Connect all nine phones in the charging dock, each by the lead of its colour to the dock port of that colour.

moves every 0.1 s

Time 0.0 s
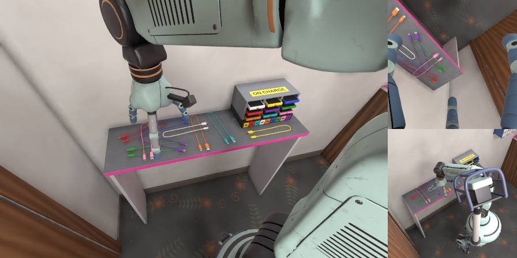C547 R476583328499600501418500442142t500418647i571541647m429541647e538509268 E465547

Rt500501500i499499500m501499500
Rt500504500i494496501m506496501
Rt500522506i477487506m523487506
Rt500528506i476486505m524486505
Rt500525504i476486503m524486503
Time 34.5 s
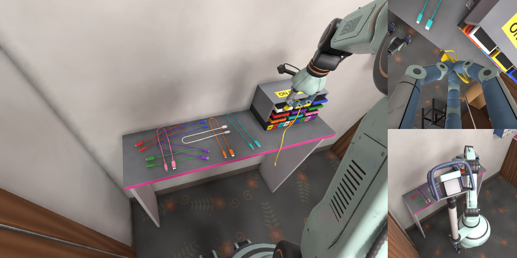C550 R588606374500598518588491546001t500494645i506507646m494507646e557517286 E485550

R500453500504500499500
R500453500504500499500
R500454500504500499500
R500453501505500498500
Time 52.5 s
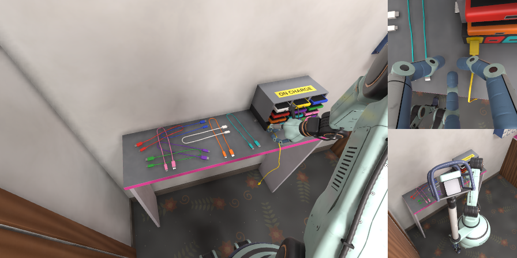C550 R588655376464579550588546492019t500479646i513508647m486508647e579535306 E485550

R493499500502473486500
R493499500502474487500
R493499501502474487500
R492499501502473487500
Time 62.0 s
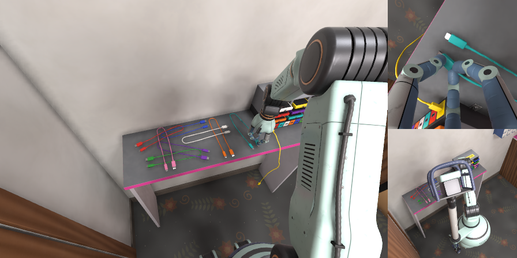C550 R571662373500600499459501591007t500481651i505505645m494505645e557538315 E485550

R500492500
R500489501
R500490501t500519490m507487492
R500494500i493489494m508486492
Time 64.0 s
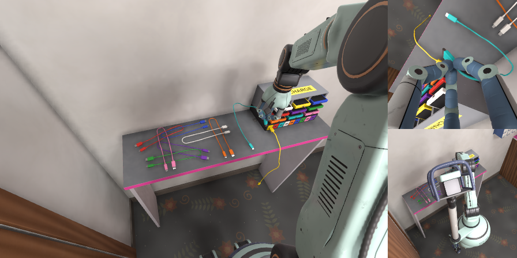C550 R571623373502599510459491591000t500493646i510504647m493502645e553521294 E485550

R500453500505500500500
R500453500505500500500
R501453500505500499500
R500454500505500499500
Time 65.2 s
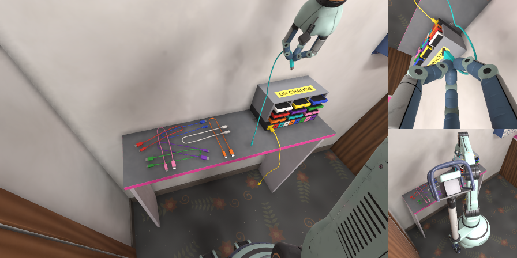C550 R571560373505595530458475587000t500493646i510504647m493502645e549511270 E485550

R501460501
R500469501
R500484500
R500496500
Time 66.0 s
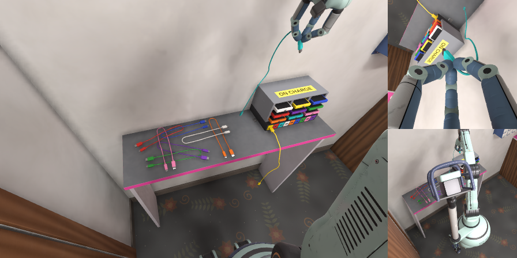C550 R571549373505595530458474587000t500493646i510504647m493502645e550512273 E485550

hold
hold
R508493502499500500500
R517487502498501500500
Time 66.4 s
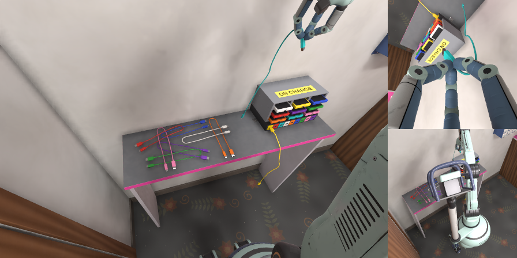C550 R573547373505595529458475587000t500493646i510504647m493502645e550512274 E485550

R530489496496504501500
R540494487494508502500
R545497481492516502500
R545498478491523502500
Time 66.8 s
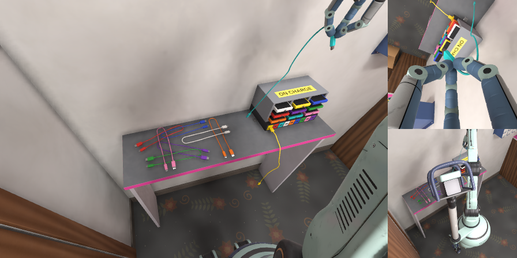C550 R590544367506598519476483595000t500493646i510504647m493502645e556514280 E485550

R541501479490526503500
R537503481491527504500
R533505483492528505500
R530507483494528505500
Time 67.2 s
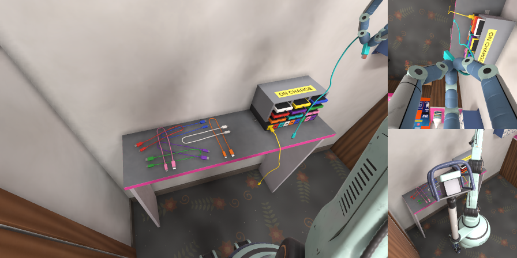C550 R606546358503600504517495598000t500493646i510504647m493502645e564518286 E485550

R527511485495528504500
R524515486497528503500
R519520489498528501500
R514523492499528500500
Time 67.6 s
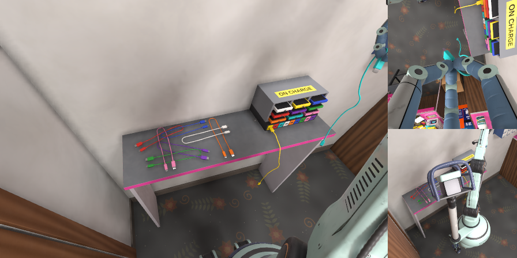C550 R616553353500600500557500582000t500493646i510504647m493502645e569519286 E485550

R509526495500528499500
R506526496500528499500
R504526497500529500500
R503526498500529500500
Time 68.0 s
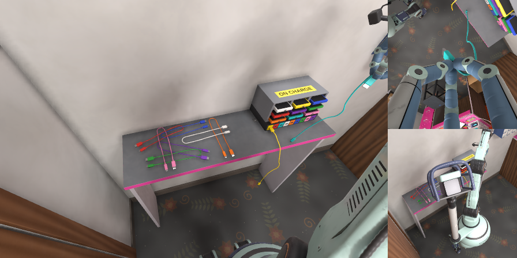C550 R618565351499600500587500550000t500493646i510504647m493502645e567518284 E485550

R502526498500529499500
R501525499500528499500
R501524499500528500500
R501525500500528500500
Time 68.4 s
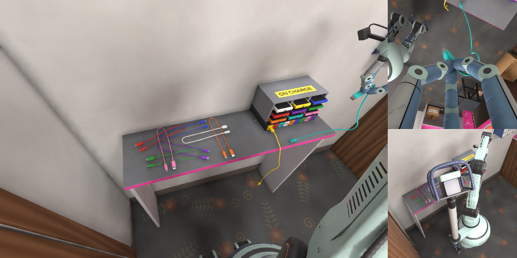C550 R619576351500600500600500509000t500493646i510504647m493502645e566517283 E485550

R500525500500528500500
R499525500500529499500
R499525500500529499500
R500526500500529500500
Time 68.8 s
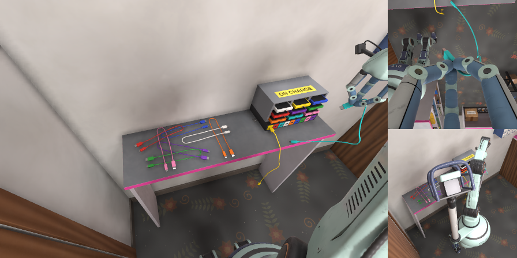C550 R619587351500600500594500466000t500493646i510504647m493502645e566517283 E485550

R500527500500528500500
R500528500500529500500
R499528500500529501500
R500529501500528502500
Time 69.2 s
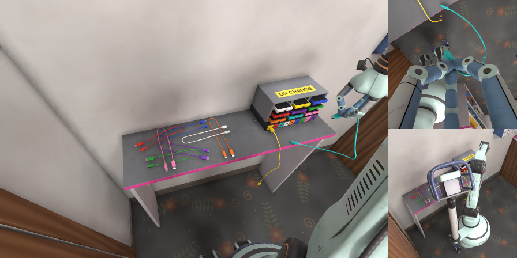C550 R619600351498600500571501429000t500493646i510504647m493502645e567518285 E485550

R500529501502527505500
R500529501504526509500
R501530500506525511500
R501531500508525512500
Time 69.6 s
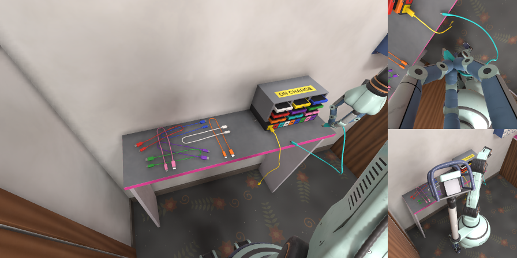C550 R619613352486599510537514408000t500493646i510504647m493502645e572520287 E485550

R500532500511524512500
R499535501513522512500
R499540502515517514500
R499546505518512515500
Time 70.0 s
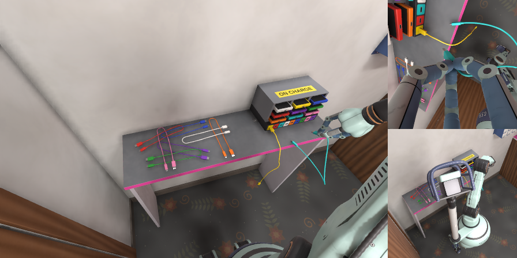C550 R618630354472589535504538407000t500493646i510504647m493502645e579523288 E485550

R498551510520507515500
R496553516521502514500
R494550527520500512500
R491543537517500511500
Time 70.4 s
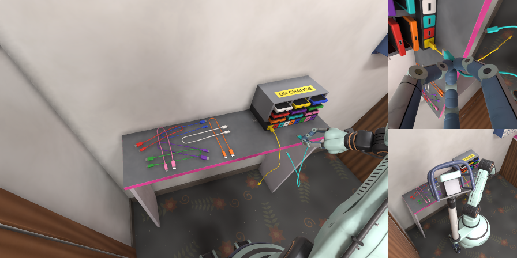C550 R616651364457568559490561422000t500493646i510504647m493502645e596538297 E485550

R489533540512500508500
R489524538509500505500
R490515533i491490493
R492509526i492490493
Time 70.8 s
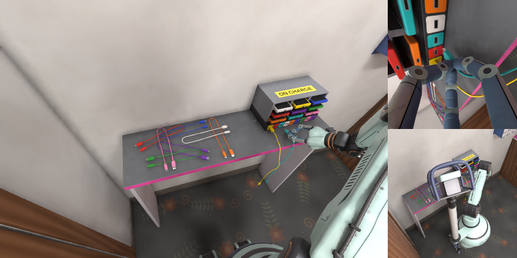C550 R612660379453559566485568428000t500494646i510504647m493502645e601552307 E485550

R496504514i492490494
R498501505i493490494
hold
hold
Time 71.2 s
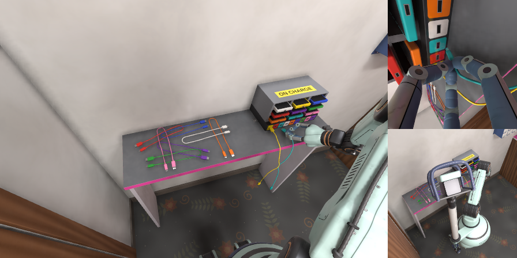C550 R611661381453559566485568428000t500494646i511502647m493502645e600554309 E485550

Ri493491495
hold
hold
Ri494491495
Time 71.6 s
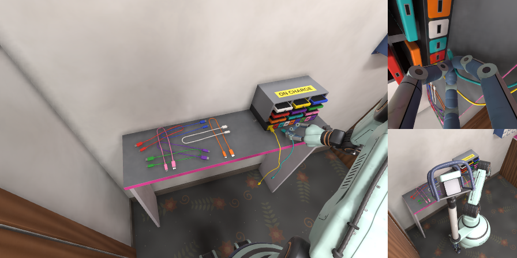C550 R611661381453559566486568428000t500494646i511501647m493502645e600554309 E485550

hold
hold
Ri493491495
hold
